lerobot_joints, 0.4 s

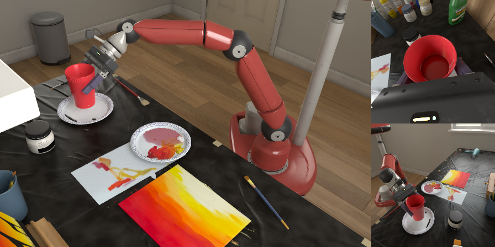R joints 96 25 9 65 36 49 128, 173 -682 856, 51 -64 -57, -78 -63 0, 80. Torso joints 181. Camera 1085 -373 1445, -78 2 -63, -1 100 4
{"j1.pos": 95.7, "j2.pos": 25.1, "j3.pos": 9.0, "j4.pos": 64.7, "j5.pos": 36.4, "j6.pos": 49.0, "j7.pos": 128.3, "grip.pos": 73, "t1.pos": 181.3}

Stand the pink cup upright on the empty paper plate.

{"j1.pos": 96.3, "j2.pos": 24.8, "j3.pos": 9.6, "j4.pos": 68.3, "j5.pos": 38.0, "j6.pos": 46.4, "j7.pos": 125.5, "grip.pos": 70, "t1.pos": 181.4}
